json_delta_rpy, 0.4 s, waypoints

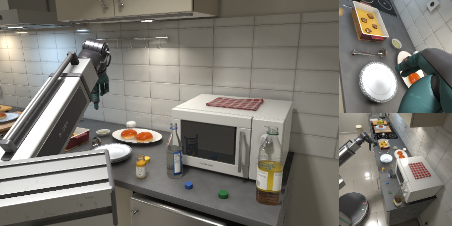R 577 -205 333, 0 0 -100, 100 0 0, 93, tips 15 -10 122, 24 103 119, 6 105 123, -9 32 82, -20 34 75. Camera -474 -201 565, 93 -26 -27, -28 -96 -2

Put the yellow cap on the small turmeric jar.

{"arm": {"position": {"x": 7.5, "y": -12.6, "z": -13.3}, "rotation": {"roll": 0.0, "pitch": 0.1, "yaw": 0.0}, "grip": 0.95, "thumb": {"thumb_x": 0.0, "thumb_y": 6.5, "thumb_z": 1.5}, "index": {"index_x": 0.1, "index_y": -3.0, "index_z": 1.0}, "middle": {"middle_x": 0.0, "middle_y": -3.0, "middle_z": 1.0}, "ring": {"ring_x": 0.1, "ring_y": -1.3, "ring_z": -5.3}, "little": {"little_x": 2.3, "little_y": -1.9, "little_z": -5.4}}}
